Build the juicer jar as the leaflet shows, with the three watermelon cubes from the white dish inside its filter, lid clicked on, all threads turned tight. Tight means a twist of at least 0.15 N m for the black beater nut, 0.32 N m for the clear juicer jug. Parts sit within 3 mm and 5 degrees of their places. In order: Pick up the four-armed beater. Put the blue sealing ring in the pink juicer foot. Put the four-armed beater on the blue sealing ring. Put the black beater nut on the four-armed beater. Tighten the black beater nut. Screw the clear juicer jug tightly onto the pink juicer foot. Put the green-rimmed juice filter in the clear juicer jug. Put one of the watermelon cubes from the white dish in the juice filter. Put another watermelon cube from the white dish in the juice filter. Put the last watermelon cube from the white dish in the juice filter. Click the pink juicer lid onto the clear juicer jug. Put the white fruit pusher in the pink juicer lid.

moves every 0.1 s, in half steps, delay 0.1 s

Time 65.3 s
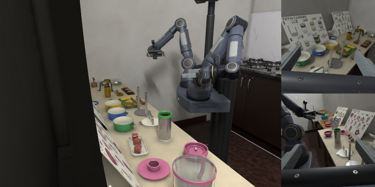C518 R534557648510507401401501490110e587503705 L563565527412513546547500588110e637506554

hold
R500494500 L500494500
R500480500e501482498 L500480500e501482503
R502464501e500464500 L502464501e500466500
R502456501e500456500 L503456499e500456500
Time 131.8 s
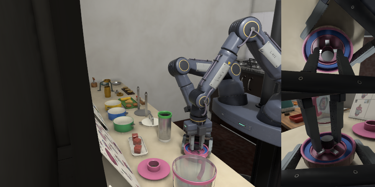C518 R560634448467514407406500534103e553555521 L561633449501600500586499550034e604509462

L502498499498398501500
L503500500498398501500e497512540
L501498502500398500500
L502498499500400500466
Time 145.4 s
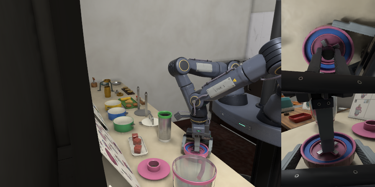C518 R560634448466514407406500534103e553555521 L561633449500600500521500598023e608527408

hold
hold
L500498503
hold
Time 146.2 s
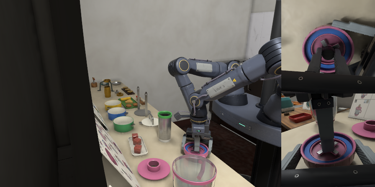C518 R560634448466514407406500534103e553555521 L561633449500600500521500598023e608527408

hold
hold
hold
L503500500500488500500
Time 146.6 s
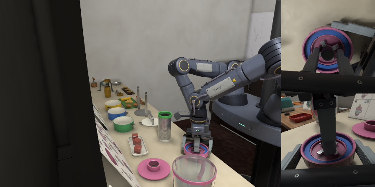C518 R561634448467514407406500534103e553555521 L561633449500600500520500598034e608527408

L503500500500464500500
L503498500500436500500e497494510
L501498502500412500500
L501498502500396500500
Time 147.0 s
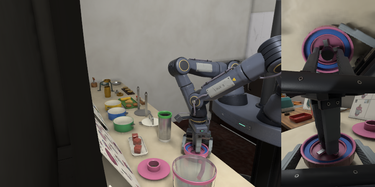C518 R561634448467514407406500534103e553555521 L561633449500600500476500597034e608525411

L501498502498394501500
L501498502498392501500
L501498502500394500500
L502498499500406500466
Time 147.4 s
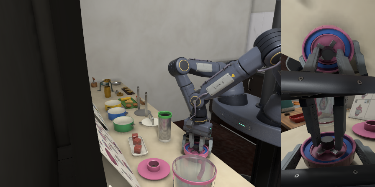C518 R561634448467514407406500534103e553555521 L561633449500600500414500550034e607520417

L502500499500424500500
L501500502500448500500
L501498502500478500500
hold
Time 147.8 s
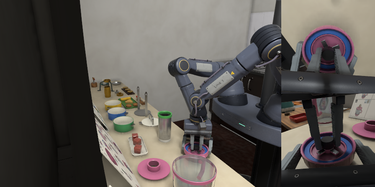C518 R561634448467514407406500533103e553555521 L561633449500600500401500513024e607518420

hold
hold
hold
L501498502500524500500
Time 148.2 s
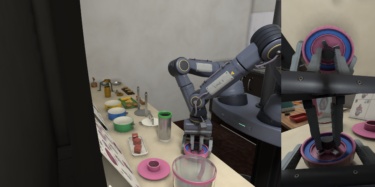C518 R561634448467514407406500533103e553555521 L561633449500600500401500514024e607518420

L501498502500552500500
L503498500500580500500
L503498500500598500500
L503498500500604500500
